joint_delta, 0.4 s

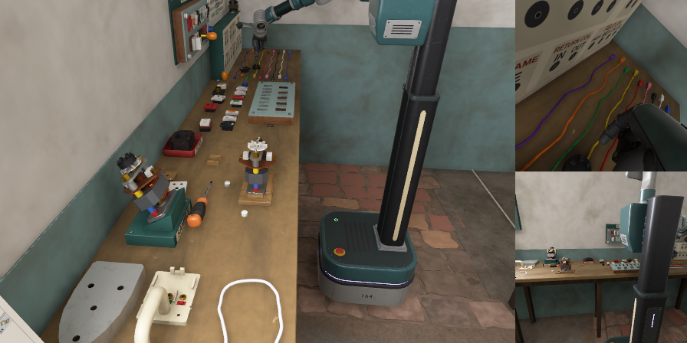R joints 81 58 -117 46 -111 54 -91, 561 -642 864, 0 0 -100, 16 -99 0, 34, tips 15 13 124, 15 80 126, 7 44 74, -10 40 66, -22 40 59. Torso joints 738. Base. Camera 337 1380 1375, 9 -86 -51, -99 -11 0

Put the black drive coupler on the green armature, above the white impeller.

R484491501484504488502499t500500500i500500500m500500500l500500500 B500500500
